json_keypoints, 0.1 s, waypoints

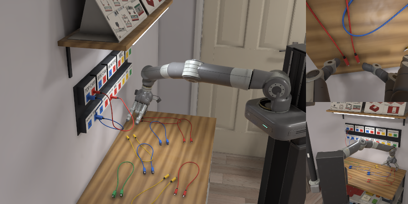R 491 -648 825, 19 -9 -98, 69 72 7, 62, tips 0 -62 176, 30 125 157, 0 24 160, -30 119 162. Base. Camera 1164 1232 1852, -34 -84 -42, -93 37 1
{"arm": {"points": [467.7, -636.9, 942.5, 462.4, -677.4, 822.4, 518.6, -618.4, 827.9], "thumb": [0.0, -61.5, 176.1], "index": [30.3, 124.9, 156.8], "middle": [0.0, 23.5, 160.2], "ring": [-30.3, 119.0, 161.9]}, "base": [0.0, 0.0, 0.000]}

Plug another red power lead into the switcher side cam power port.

{"arm": {"points": [469.0, -638.7, 942.5, 449.9, -692.2, 820.9, 532.0, -604.5, 829.1], "thumb": [0.0, -68.5, 176.1], "index": [30.3, 124.8, 156.9], "middle": [0.0, 64.4, 178.5], "ring": [-30.3, 122.0, 159.0]}, "base": [0.0, 0.0, 0.001]}
